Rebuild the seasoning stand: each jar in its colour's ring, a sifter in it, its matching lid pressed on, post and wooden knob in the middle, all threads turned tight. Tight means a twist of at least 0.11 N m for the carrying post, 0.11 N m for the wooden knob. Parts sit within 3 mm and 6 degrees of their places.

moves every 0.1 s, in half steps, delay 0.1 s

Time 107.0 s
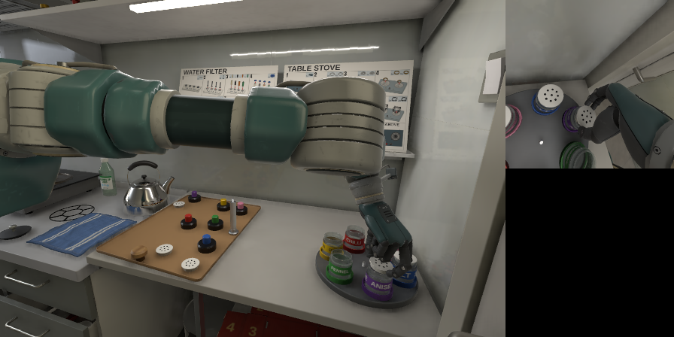C516 R577587367496600509544509411042t516516625i524573626m506572625r490542557l478541552e525509319

R496502501482500492500
R494502501486500493500
hold
R498500498
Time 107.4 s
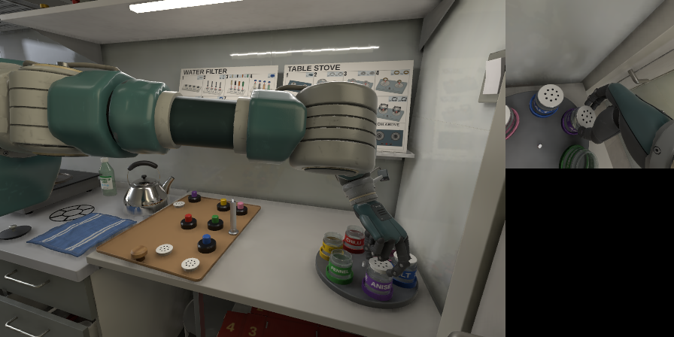C516 R576587368500600499545499411042t516516625i524573626m506572625r490542557l478541552e526510323

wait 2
R498498498t500504500i500499500m500498500
Rt501500500i500500501m500499500
R498496498t500499500i500501500m500501500
R498492498t500499500i500502500m500502500
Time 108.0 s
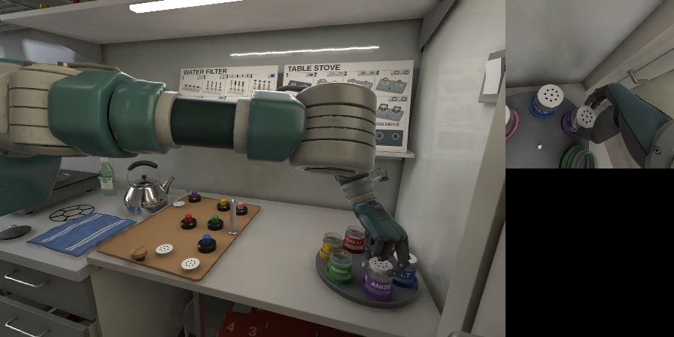C516 R577587367501600499545499410044t516514625i524574626m506573626r490542557l478541552e526510323

R498480498t500498500i500503500m500502500
R496468499502500502500t500497500i500503500m500503500
R491470506t500494500i500509500m500509500r500498502l500499502
R487480517t499497500i500507500r500499504l500499504
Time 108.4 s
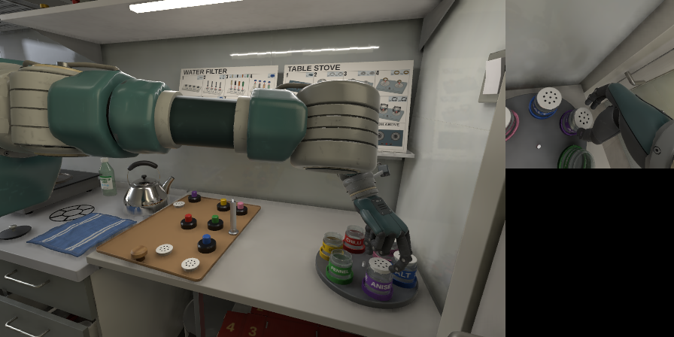C516 R576583368500600500544500410053t516511625i524579626m506578626r490542558l478540553e526509321

R479492537i500505499l500499503
R473500549r500500502
R477510538t500501500r500500502l501500502
R487516517
